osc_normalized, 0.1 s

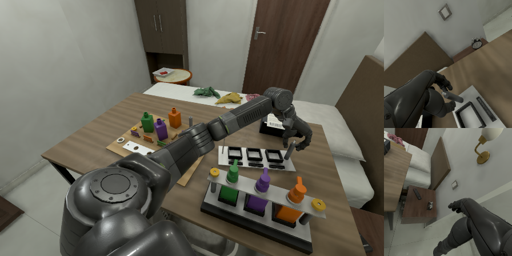R 365 -335 1190, 0 0 -100, 100 0 0, 96, tips 15 -12 123, 21 106 124, 4 106 125, -13 107 122, -28 104 102. L 631 209 936, 3 0 -100, -67 74 -2, 25, tips 15 -26 124, 24 -67 125, 6 -67 125, -10 -41 65, -21 -40 59. Base. Head 54 37. Camera 63 69 1394, 44 65 -62, 81 -59 -3

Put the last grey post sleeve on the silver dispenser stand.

[0.000, 0.000, 0.000, 0.000, 0.000, 0.000, -1.00, 0.000, 0.000, 0.000, 0.000, 0.000, 0.000, 0.000, 0.000, 0.000, 0.000, 0.000, 0.000, 0.000, 0.000, 0.000, 0.000, 0.000, 0.000, 0.000, 0.000, 0.000, 0.47, 0.000, 0.000, 0.000, 0.000, 0.000, 0.000, 0.000, 0.000, 0.000, 0.000, 0.000, 0.000, -0.003, 0.007, 0.005, 0.000, 0.000, 0.000, 0.000, 0.000]
